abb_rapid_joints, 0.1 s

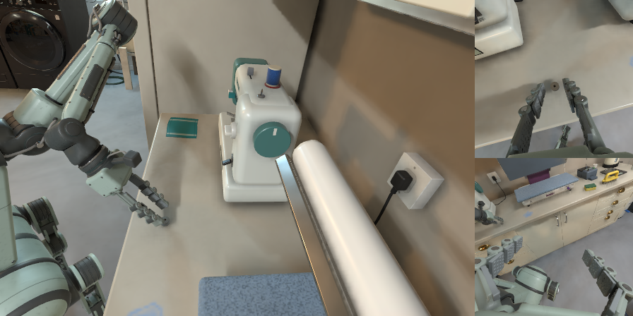R joints 43 89 47 132 -49 101 59, 260 -265 276, 74 38 -56, 23 -92 -32, 116. L joints -9 133 24 139 -92 73 108, 448 318 45, 47 39 -79, 64 -77 0, 39. Torso joints 278. Camera 822 91 525, -47 65 -60, 77 64 9
T_ROB_R: MoveAbsJ [42.8,88.5,47.5,131.9,-49.0,100.6,59.4], vmax, fine, tool0;
T_ROB_R: g_MoveTo 116.0;
T_ROB_L: MoveAbsJ [-8.5,132.9,23.6,139.5,-92.4,73.0,108.2], vmax, fine, tool0;
T_ROB_L: g_MoveTo 39.1;
Set_torso [277.7];

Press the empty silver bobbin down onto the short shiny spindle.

T_ROB_L: MoveAbsJ [-10.7,132.4,21.8,139.6,-96.3,71.6,109.7], vmax, fine, tool0;
